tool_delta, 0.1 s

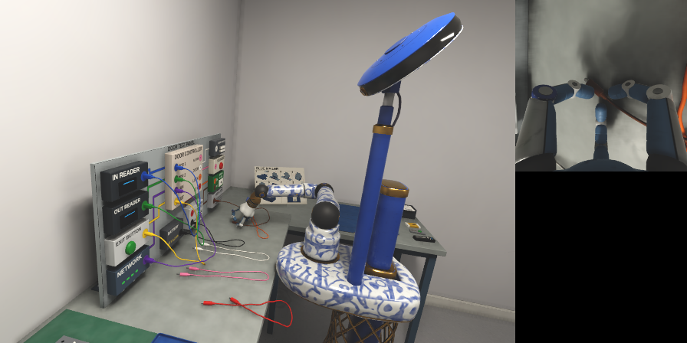R -63 654 1410, -47 85 21, 78 52 -35, 24, tips 0 -20 133, 17 10 132, -17 10 132. Base. Camera 663, 2 24 97, 100 -8 0

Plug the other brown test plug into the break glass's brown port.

R500502504500500500500t500500500i500500500m500500500 B500500500
